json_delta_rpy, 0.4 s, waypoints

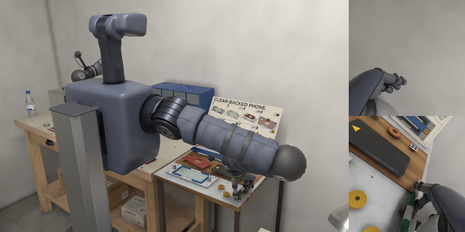R 401 -296 16, -2 0 -100, 100 -6 -2, 80, tips 13 13 124, 25 131 110, 5 85 126, -10 42 57, -21 41 52. L 434 406 526, 71 -68 17, -67 -73 -14, 96, tips 15 12 123, 21 -106 124, 4 -106 125, -13 -107 122, -28 -104 102. Base. Camera -552 -718 701, 74 59 -32, 61 -79 -4

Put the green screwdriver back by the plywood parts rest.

{"right": {"position": {"x": -0.2, "y": -3.5, "z": 23.3}, "rotation": {"roll": 0.0, "pitch": 0.1, "yaw": 0.0}, "grip": 0.82, "thumb": {"thumb_x": 0.3, "thumb_y": -0.6, "thumb_z": 0.2}, "index": {"index_x": 0.5, "index_y": 3.4, "index_z": -3.4}, "middle": {"middle_x": 0.0, "middle_y": -4.4, "middle_z": -0.6}, "ring": {"ring_x": -0.1, "ring_y": 0.0, "ring_z": -0.5}, "little": {"little_x": 0.0, "little_y": -0.5, "little_z": 0.5}}, "left": {"position": {"x": -0.3, "y": 0.2, "z": 0.1}}}
